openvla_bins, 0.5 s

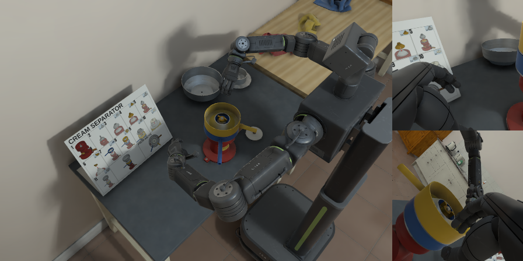R 139 -167 1466, -23 81 54, -19 50 -84, 28, tips 13 19 104, 18 60 105, 3 60 105, -11 60 102, -23 62 92. L -46 77 1414, 39 11 91, 58 74 -34, 64, tips 13 -1 104, 19 -78 105, 5 -78 105, -8 -34 56, -18 -32 50. Base. Camera 2117, 0 -60 -80

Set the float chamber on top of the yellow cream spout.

160 85 205 123 167 185 90 128 128 128 128 128 128 128 128 128 128 128 128 128 128 128 128 128 128 128 128 128 203 128 128 128 128 128 128 128 128 128 128 128 128 128 128 128 128 128 128
